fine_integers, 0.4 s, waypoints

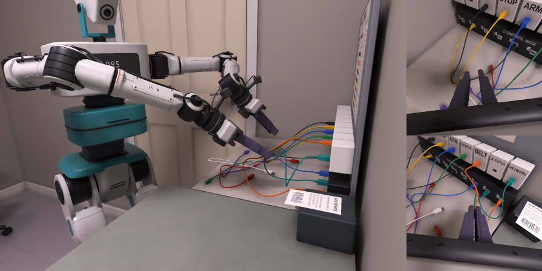R 599 225 928, 47 67 -57, 82 -57 0, 4. L 465 467 924, 31 61 -73, 90 -43 1, 20. Base. Camera 1013 -391 1193, -71 64 -27, 68 73 -4
59910,22503,92802,-21802,-11332,-11388,356,46468,46704,92375,-22055,-13971,-8861,1990,0,0,0

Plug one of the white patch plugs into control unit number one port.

59936,22511,92792,-21795,-11330,-11388,45,41419,45306,86259,-17841,-18398,-6564,1990,-1,3,3
